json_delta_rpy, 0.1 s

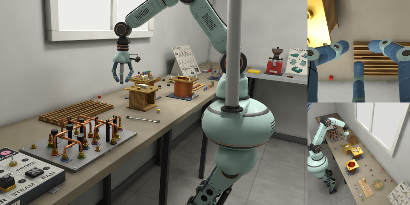R 490 162 1019, 0 0 -100, 50 87 0, 35, tips 0 -25 146, 22 13 146, -22 13 147. Base. Camera -290 1300 1306, 44 -85 -28, -88 -47 5

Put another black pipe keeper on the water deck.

{"arm": {"position": {"x": 3.0, "y": -22.8, "z": 3.9}, "rotation": {"roll": 0.1, "pitch": 0.3, "yaw": -0.2}}}
